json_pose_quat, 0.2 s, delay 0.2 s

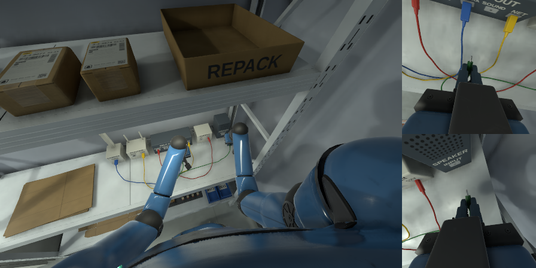R 540 -343 71, 30 -5 -95, -17 -98 0, 11. L 513 -32 72, 17 1 -99, 3 -100 -1, 11. Base. Camera 101 -22 828, 59 -18 -79, -29 -96 0
{"right": {"position": [0.540, -0.343, 0.071], "rotation": [0.014, 0.984, -0.086, 0.154], "gripper": 0.011}, "left": {"position": [0.513, -0.032, 0.072], "rotation": [0.006, -0.996, -0.014, -0.085], "gripper": 0.011}, "base": [0.000, 0.000, 0.000]}

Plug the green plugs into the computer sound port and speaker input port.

{"right": {"position": [0.581, -0.341, 0.050], "rotation": [0.000, 0.988, -0.004, 0.153], "gripper": 0.000}, "left": {"position": [0.582, -0.049, 0.048], "rotation": [0.000, -0.996, 0.003, -0.087], "gripper": 0.000}}
